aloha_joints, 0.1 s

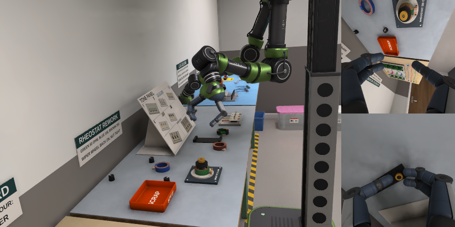R joints -8 15 58 -25 -38 -141, 594 -182 14, -1 -1 -100, -96 28 0, 19, tips 0 -19 129, 12 17 131, -12 17 131. L joints 42 -3 115 -37 -106 -56, 344 557 230, 31 39 -87, -94 24 -23, 56, tips 0 37 134, 12 -36 136, -12 -36 136. Torso joints 836. Base. Camera 125 1587 572, 30 -91 -28, -96 -28 -9
[0.728, -0.061, 2.003, -0.650, -1.843, -0.970, 0.44, 0.000, 0.037, 0.134, 0.012, -0.036, 0.136, -0.012, -0.036, 0.136, -0.133, 0.264, 1.006, -0.443, -0.667, -2.459, 0.15, 0.000, -0.019, 0.129, 0.012, 0.017, 0.131, -0.012, 0.017, 0.131, 0.836, 0.000, 0.000, 0.000]

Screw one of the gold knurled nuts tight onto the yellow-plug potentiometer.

[0.728, -0.061, 2.003, -0.650, -1.842, -0.970, 0.44, 0.000, 0.036, 0.134, 0.012, -0.036, 0.136, -0.012, -0.036, 0.136, -0.138, 0.274, 0.991, -0.449, -0.665, -2.450, 0.08, 0.000, -0.015, 0.130, 0.012, 0.012, 0.131, -0.012, 0.012, 0.131, 0.836, 0.000, 0.000, 0.000]
